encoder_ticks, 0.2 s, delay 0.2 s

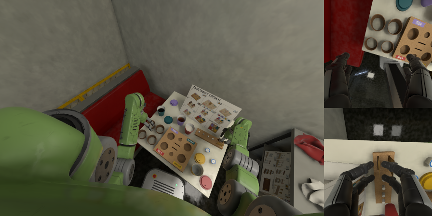R joints 18 16 31 31 152 93 -32, 544 -343 78, 0 0 -100, -97 23 0, 16, tips 18 -16 146, 18 16 147, -18 16 147, -18 -16 147. L joints 13 -39 68 84 118 150 -165, 376 263 257, 0 0 -100, 0 -100 0, 126, tips 18 74 147, 18 -74 147, -18 -74 147, -18 74 147. Torso joints 843. Base. Camera 102 23 929, 54 19 -82, 33 -95 0
2248,2229,2406,2395,3780,3109,1680,16,18,-16,146,18,16,147,-18,16,147,-18,-16,147,2191,1603,2826,3009,3389,3760,174,126,18,74,147,18,-74,147,-18,-74,147,-18,74,147,843,0,0,2048

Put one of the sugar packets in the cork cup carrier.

2248,2250,2370,2384,3795,3071,1693,3,18,-10,146,18,7,147,-18,8,147,-18,-8,147,2191,1602,2827,3009,3389,3760,173,126,18,74,147,18,-74,147,-18,-74,147,-18,74,147,843,0,0,2048
